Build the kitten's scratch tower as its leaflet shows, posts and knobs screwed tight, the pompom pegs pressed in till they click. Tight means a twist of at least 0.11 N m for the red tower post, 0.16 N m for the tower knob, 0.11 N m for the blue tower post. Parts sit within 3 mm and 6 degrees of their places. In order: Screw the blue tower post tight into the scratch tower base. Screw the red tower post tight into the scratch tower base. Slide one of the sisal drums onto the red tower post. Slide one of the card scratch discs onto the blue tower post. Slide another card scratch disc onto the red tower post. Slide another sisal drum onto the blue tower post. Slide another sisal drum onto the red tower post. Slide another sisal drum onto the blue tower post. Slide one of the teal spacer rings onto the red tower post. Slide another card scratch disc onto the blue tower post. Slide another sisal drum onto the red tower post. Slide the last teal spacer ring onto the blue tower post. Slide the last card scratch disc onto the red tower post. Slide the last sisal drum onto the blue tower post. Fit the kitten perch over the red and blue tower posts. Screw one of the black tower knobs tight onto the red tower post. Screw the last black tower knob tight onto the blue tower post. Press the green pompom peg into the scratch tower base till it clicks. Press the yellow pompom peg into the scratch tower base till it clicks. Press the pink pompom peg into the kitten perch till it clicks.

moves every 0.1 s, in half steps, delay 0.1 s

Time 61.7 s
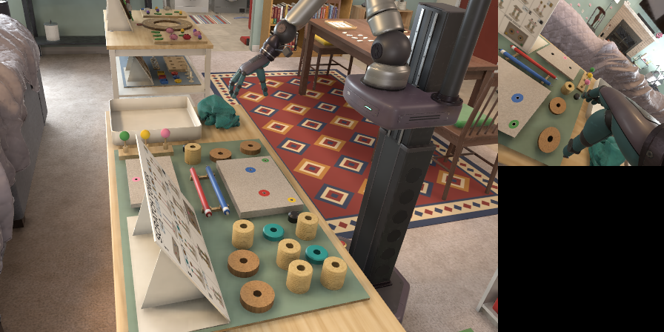C530 R509634594500600500405500469096t515488623i521606624m504606625r487607622l472604602e589515618

Re468484527
Re469484526
Re470486527
Re471488525
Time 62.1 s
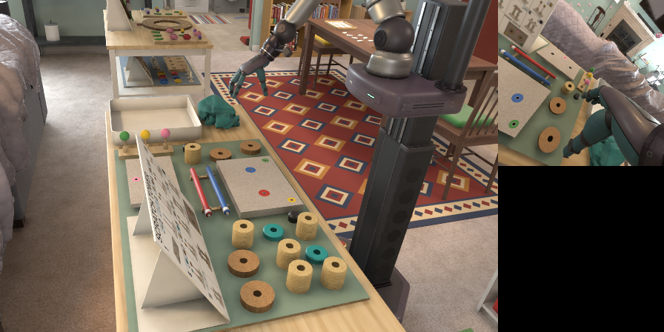C530 R509635594500600500405500469096t515488623i521606624m504606625r487607622l472604602e584512623

Re471490525
Re472490523
Re473492521
Re476492521
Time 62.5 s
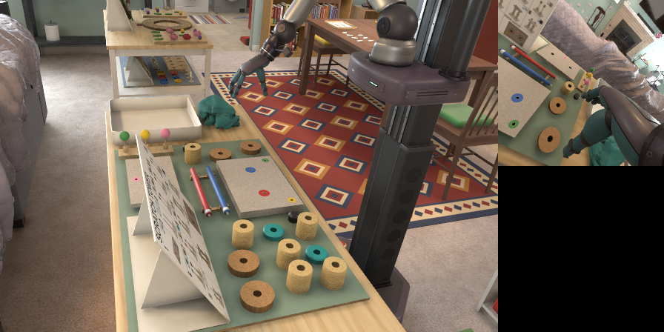C530 R509634594500600500405500469096t515488623i521606624m504606625r487607622l472604602e579510627

Re478494522
Re480494518
Re485496514
Re488496512
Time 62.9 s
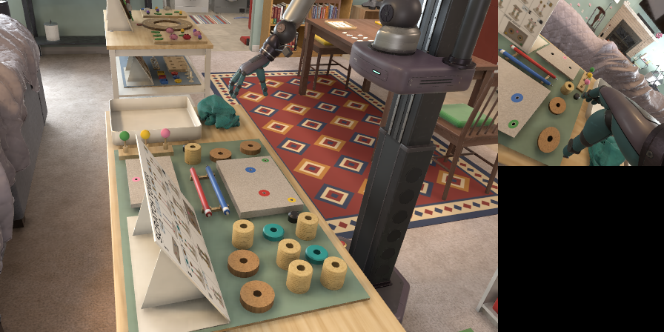C530 R509635594500600500405500469096t515488623i521606624m504606625r487607622l472604602e575509631

Re492496509
R503496499e493496508
R503496499e494496506
Re495498504
